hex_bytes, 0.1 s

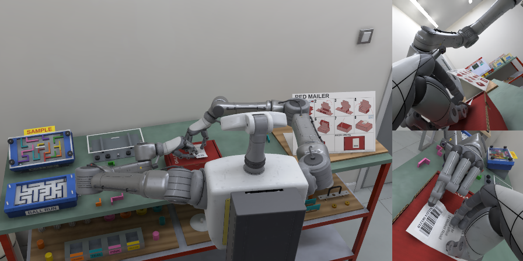R 20 1180 1558, 1 100 -6, -98 0 -19, 28, tips 15 28 134, 25 71 135, 7 73 134, -11 74 131. L 6 1168 1492, 77 62 18, -60 79 -14, 1, tips 16 -37 133, 18 -61 134, 7 -49 68, -11 -46 60. Base. Camera 1274, 1 57 82, 100 -1 0

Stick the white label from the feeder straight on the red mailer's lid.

800800800800800800D8E8008008008008008008008008008008008007FE8067F8800800800FFF8037EF801800800800800800800800800800800800800
